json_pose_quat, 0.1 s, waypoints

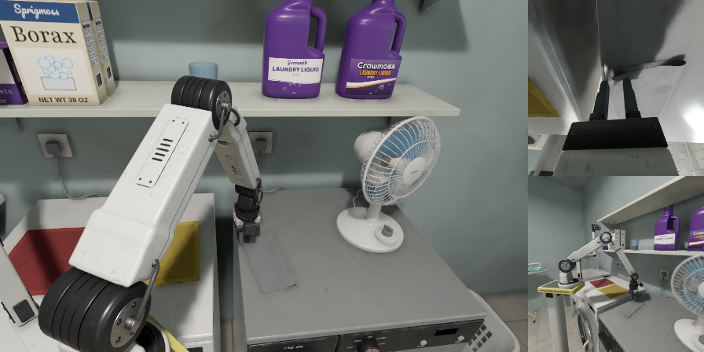R 552 136 21, -2 1 -100, 83 -56 -2, 20. Camera 40 -282 643, 70 50 -52, 60 -80 5
{"arm": {"position": [0.552, 0.136, 0.021], "rotation": [0.011, -0.884, -0.467, 0.005], "gripper": 0.020}}

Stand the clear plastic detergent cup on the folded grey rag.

{"arm": {"position": [0.531, 0.146, 0.055], "rotation": [0.010, -0.881, -0.473, 0.004]}}
